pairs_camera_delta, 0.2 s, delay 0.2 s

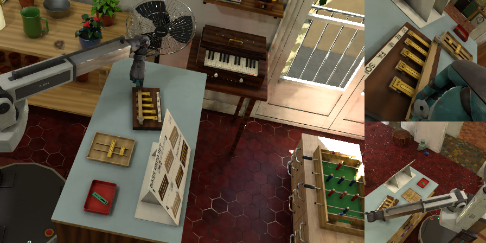R -227 -197 2129, -14 64 75, -3 76 -65, 20, tips 15 29 122, 24 64 123, 6 64 123, -8 29 64, -17 31 57. Base. Camera 1584, 14 -64 -75

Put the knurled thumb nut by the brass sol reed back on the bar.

position x=+1 y=-1 z=-1 rotation rx=+0.8 ry=-3.5 rz=-3.9 grip=+3 thumb thumb_x=+0 thumb_y=-2 thumb_z=+0 index index_x=+0 index_y=+2 index_z=+0 middle middle_x=+0 middle_y=+2 middle_z=+0 ring ring_x=+0 ring_y=+0 ring_z=-1 little little_x=+0 little_y=-1 little_z=+0 | base forward=+0 left=+0 turn_left=+0.0
